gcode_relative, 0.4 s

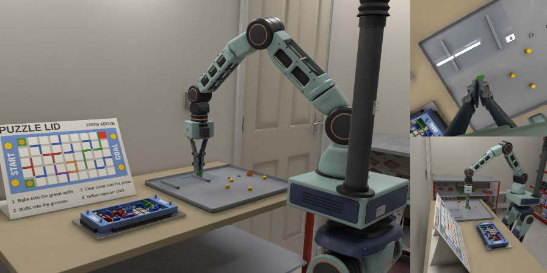R 558 88 89, 0 -2 -100, -20 -98 1, 3. Base. Camera -516 1041 459, 73 -67 -17, -67 -74 3

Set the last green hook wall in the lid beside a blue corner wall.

G91 G1 X-34.4 Y112.8 Z0.3 A0.1 B-0.2 C4.4 S0.0
